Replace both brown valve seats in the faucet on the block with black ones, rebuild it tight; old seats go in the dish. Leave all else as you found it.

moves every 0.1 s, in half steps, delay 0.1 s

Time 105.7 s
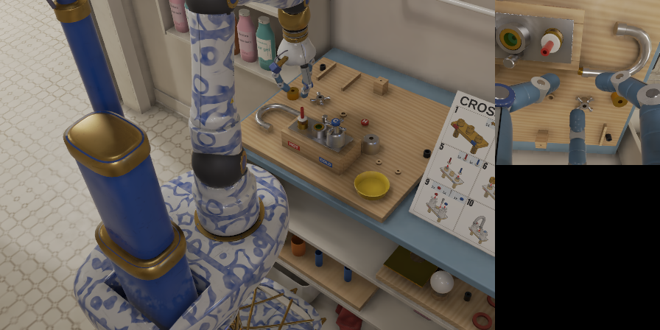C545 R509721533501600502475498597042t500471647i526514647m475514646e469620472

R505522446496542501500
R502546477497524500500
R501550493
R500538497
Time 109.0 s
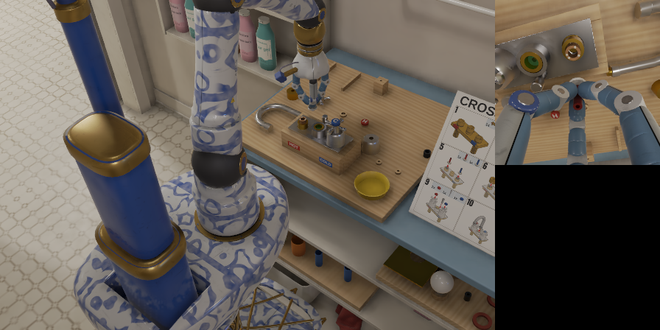C545 R520731535500600499496501600004t500491647i508505647m489506646e475624484

R576552565t500507496i491495494m509496495
R572550561t500508496i490494494m510495495e544552581
R562544554i489494493m511494494
R545532540t500508496
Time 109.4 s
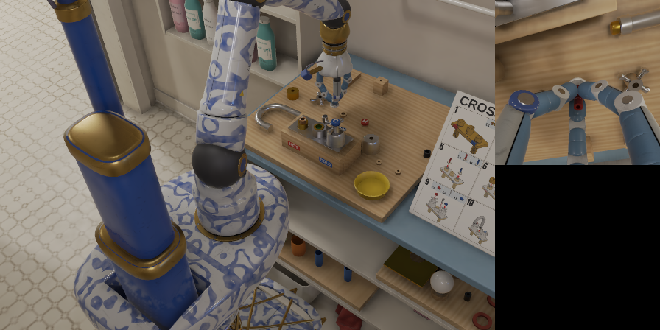C545 R535741548500600499496501600004t500492646i508505646m489506646e485635502

R529520525
R513508510
R503502503t500505497i493496496m507496496
hold
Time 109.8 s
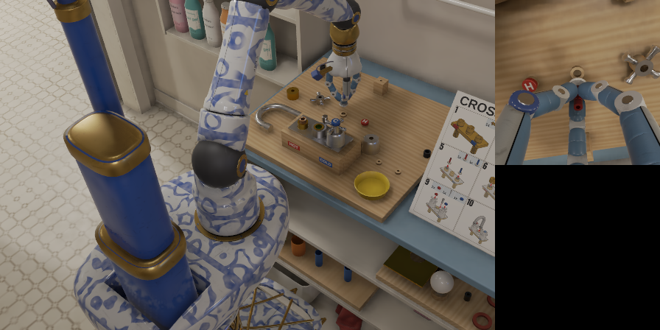C545 R539744551500600499496501600004t500491646i508505646m489506646e488638506

hold
R499508499
R499518499
R499526499
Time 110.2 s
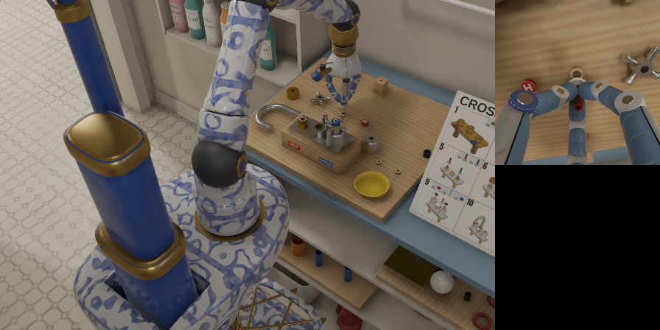C545 R539746551500600500496500600004t500491646i508505646m489506646e488639506

R499528499
R500524500
R500518500
hold
